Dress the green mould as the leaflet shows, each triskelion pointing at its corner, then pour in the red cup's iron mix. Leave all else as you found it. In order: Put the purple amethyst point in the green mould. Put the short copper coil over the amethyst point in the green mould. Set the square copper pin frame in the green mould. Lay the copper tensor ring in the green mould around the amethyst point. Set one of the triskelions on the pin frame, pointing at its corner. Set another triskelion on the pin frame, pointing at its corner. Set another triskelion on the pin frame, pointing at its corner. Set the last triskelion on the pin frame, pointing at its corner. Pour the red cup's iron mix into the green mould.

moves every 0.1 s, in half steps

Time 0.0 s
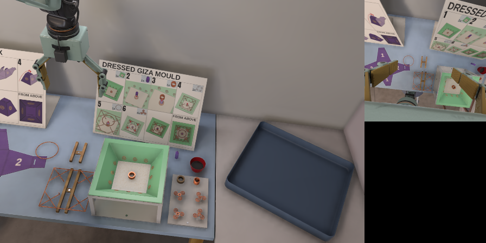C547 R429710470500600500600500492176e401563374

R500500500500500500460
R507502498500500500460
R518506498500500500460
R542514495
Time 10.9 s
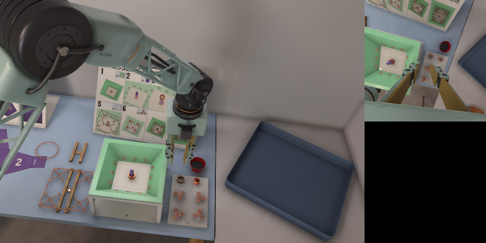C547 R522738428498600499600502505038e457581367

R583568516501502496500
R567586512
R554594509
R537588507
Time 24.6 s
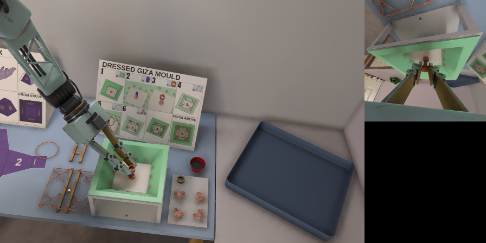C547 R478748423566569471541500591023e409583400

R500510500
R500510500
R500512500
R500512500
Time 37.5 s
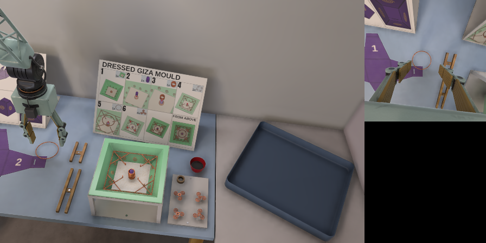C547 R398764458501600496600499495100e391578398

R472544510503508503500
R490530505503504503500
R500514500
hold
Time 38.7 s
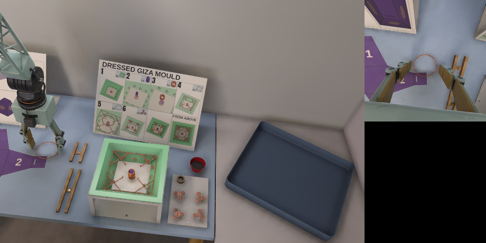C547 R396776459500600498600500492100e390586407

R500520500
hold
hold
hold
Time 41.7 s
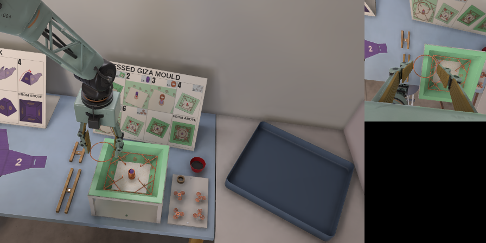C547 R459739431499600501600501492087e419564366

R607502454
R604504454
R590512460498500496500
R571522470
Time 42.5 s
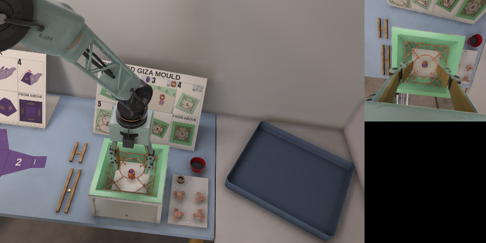C547 R483744421500600500600500492087e435568364

hold
hold
hold
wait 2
R500502500
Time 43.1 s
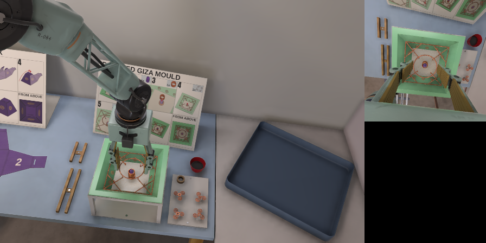C547 R483744421501600500600499492087e435568364

hold
R500504497
R500506497
R500508500
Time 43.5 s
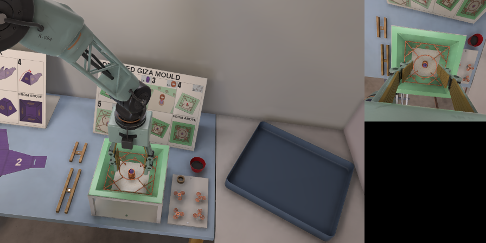C547 R483745421501600500600499492087e435568364

R501508501
R500510500
R500510500
R500510500
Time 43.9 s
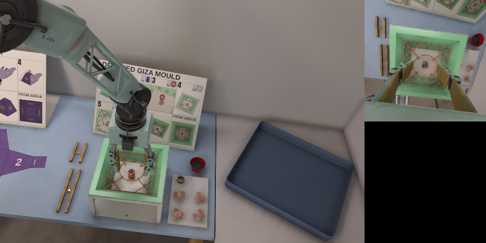C547 R483747421501600500600499492087e436569365

R500508500
R500506500
hold
hold
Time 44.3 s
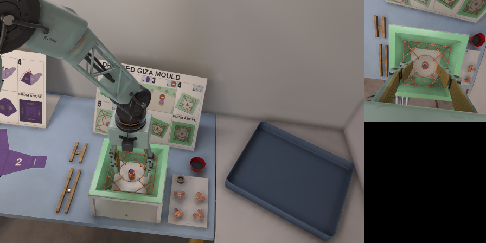C547 R483748421501600500600499492087e437570366

R500500500501500501509
hold
hold
hold
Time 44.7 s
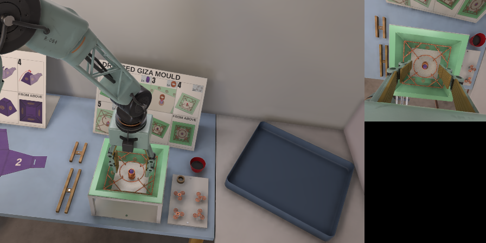C547 R483748421500600501600500492096e437570366

hold
hold
R500488500
R503472500500502500460
R515452498500506500500
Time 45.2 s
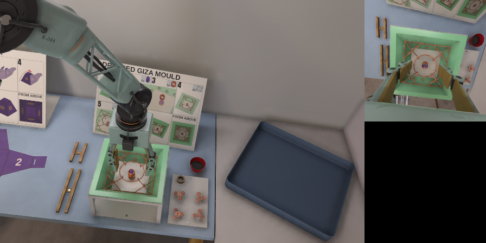C547 R483745421500600501600500491096e436568364

R535446497500512500500
R568458494500518500500
R593480492500522500500
R609498490497524500500
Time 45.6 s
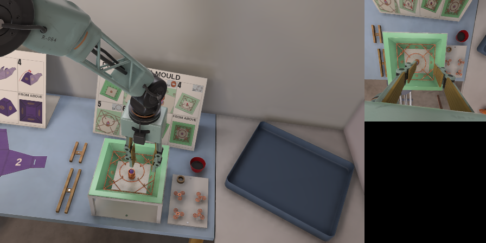C547 R496737420500600501598500480056e439567360

R609502490499526499500
R610502492500526497500
R611504490500524497500
R609514490500526497500
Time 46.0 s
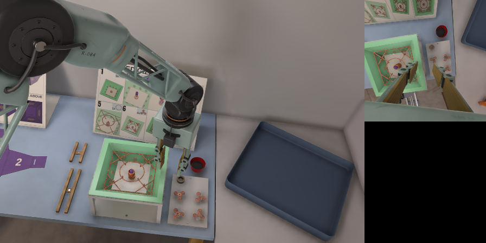C547 R518737418499600500593501463056e452574360

R604528489500528497500
R594550491498528496500
R582570493498526496500
R566586495500526494500
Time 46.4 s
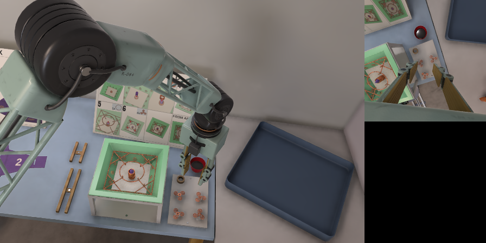C547 R538746416498600499584501445056e467585363

R554592494501524496500
R538582497501520496500
R528568499501514496500
R517548499501508496500
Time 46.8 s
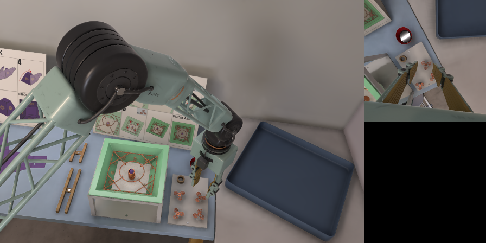C547 R547762416498600499575501433056e478597366

R506532500
R500514500
hold
hold
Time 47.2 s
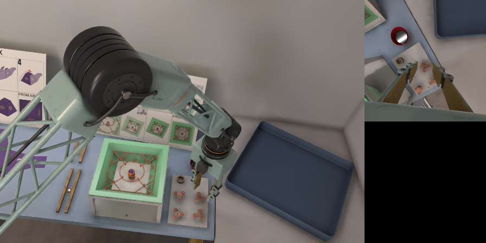C547 R548766416500600500574500432056e479599367

hold
hold
R500508500
R500516500500502500500
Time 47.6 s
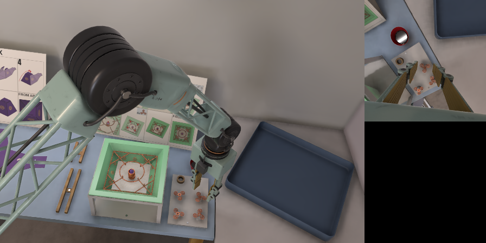C547 R548767416500600500574500433056e479599367

R500524500
R500524500
R500518500
R500512500
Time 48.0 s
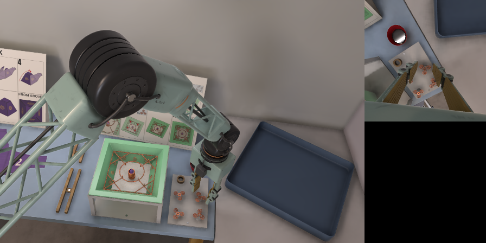C547 R548772416500600500573500432056e481601369

hold
R500502500
hold
R500500500500500500485
hold
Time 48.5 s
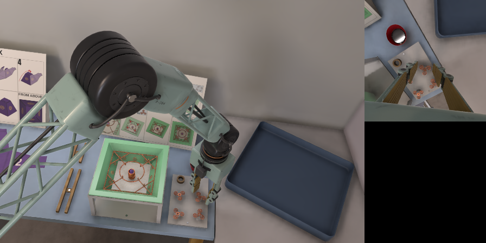C547 R548772416500600500573500432056e481602369

hold
hold
hold
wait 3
R500488500
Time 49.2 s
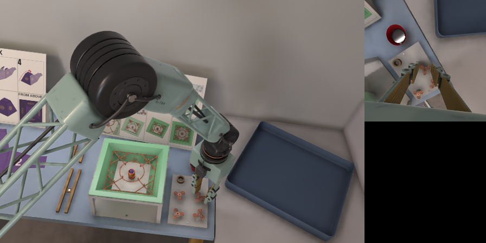C547 R548772416500600500573500432043e481602369

R499476499
R496464499
R492458500
R477442498500502500500
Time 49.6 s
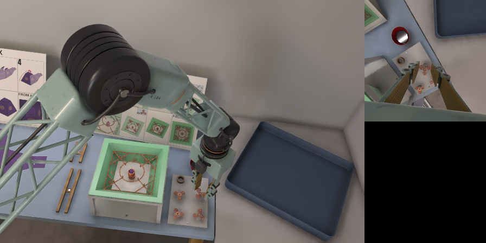C547 R547766415500600500573500432043e478598367

R462422498
R449408497499504501500
R442406499499504501500
R428418497499504501500
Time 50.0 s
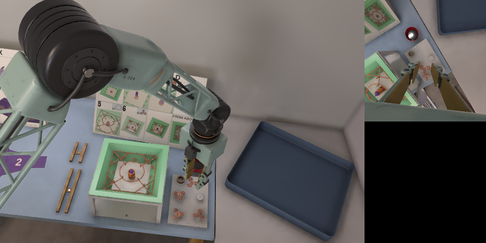C547 R535746415501600501571499430043e466584362

R411430495499504501500
R399456495497504503500
R391474493499504504500
R385492493499504504500
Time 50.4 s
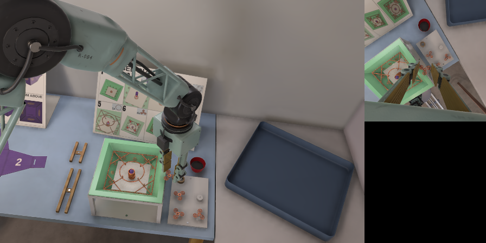C547 R514737413502600501569499428043e450572357

R385496493499504504500
R384500495
R385502493497504506500
R385502493499504504500
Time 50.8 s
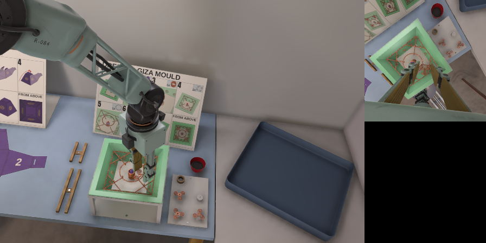C547 R493737412502600500567499426043e436564356

R391504493
R406514493499502504500
R430526496
R462534498
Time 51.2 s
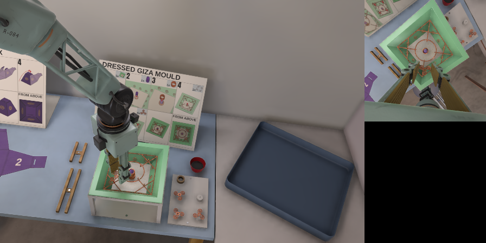C547 R472741411502600500566499425043e427561356

R484528499500502506500
R497516500
R501506501500500503500
hold
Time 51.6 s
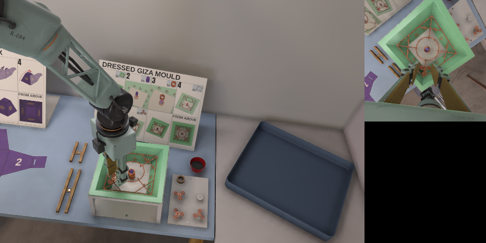C547 R471744411500600500565500424043e428562358

R500500500
hold
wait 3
R500502500500502500500
R499506499
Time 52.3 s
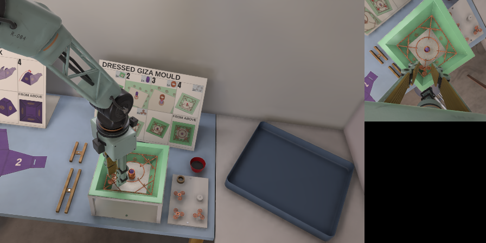C547 R471744411500600500565500424043e429563358

R499510499
R500510500
R501510501
R500512500
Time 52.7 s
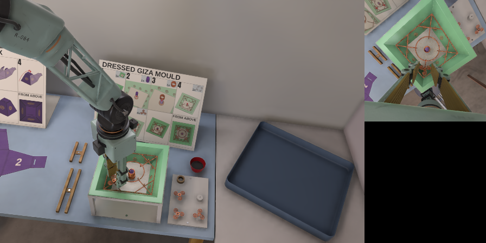C547 R471746411500600500565500424043e429563359

R500512500
R500508500
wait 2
R500500500
hold
R500500500500500500507
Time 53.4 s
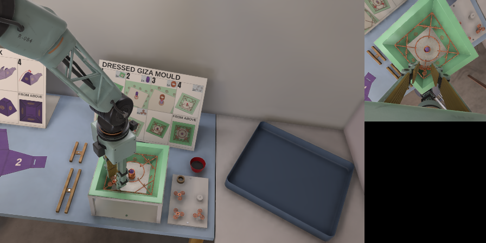C547 R471747411500600500565500424043e430564360

hold
hold
hold
hold
hold
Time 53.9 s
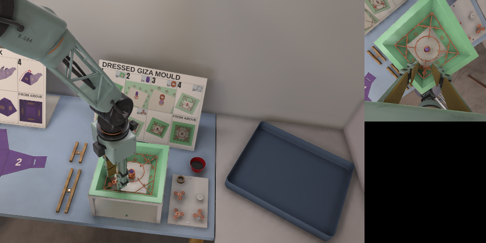C547 R471747411500600500565500424050e430564360

R500488500
R503470500500502500506
R511444497500510500500
R528430493500518500500
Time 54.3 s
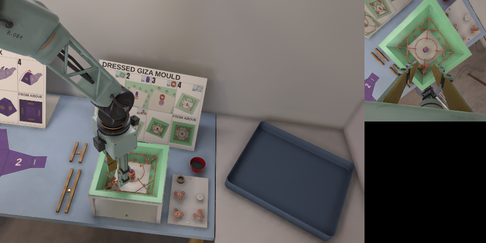C547 R473739410500600500561500421056e428562356

R557440482500524500500
R585464474499526501500
R605486471499528501500
R609496469499528499500
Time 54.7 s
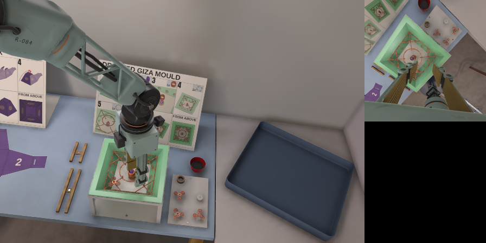C547 R491732405499600500545501411056e432560350

R610500467499526499500
R609506469499526499500
R609514469498530496500
R602528471498532496500
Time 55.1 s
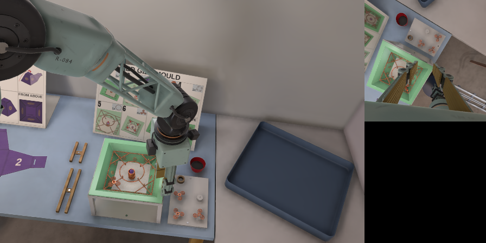C547 R513733399498600500526501403056e445565348

R582558477498532496500
R557586484498532496500
R529604491498532496500
R510606495500528494500
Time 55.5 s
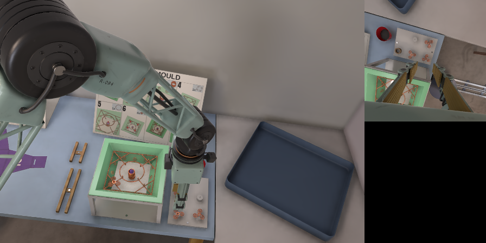C547 R523751396498600500503500400056e460575352

R500596497500522494500
R499578499501516496500
R500554500500508497500
R499534499
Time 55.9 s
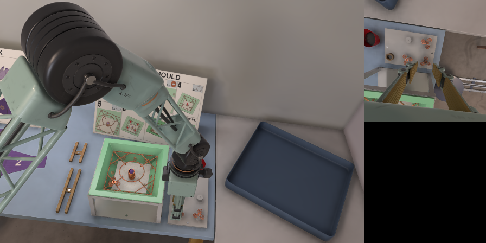C547 R523766396499600500494499400056e468584358

R497514500
R500504500501502499500
hold
R500500500500500500500
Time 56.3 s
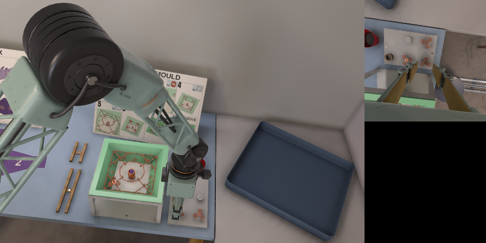C547 R523766396500600500493500400056e469584358

hold
hold
hold
R500508500
R499514499
